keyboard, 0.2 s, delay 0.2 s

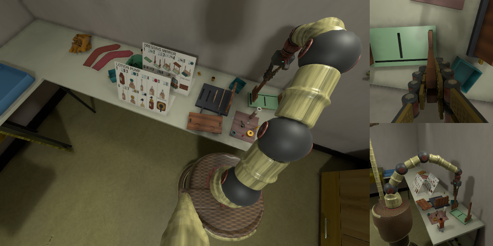R 520 718 614, -1 100 -1, -99 -1 15, 11. Base. Head 2 67. Camera 986, 0 92 39, 100 0 0

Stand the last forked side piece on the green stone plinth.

> x11
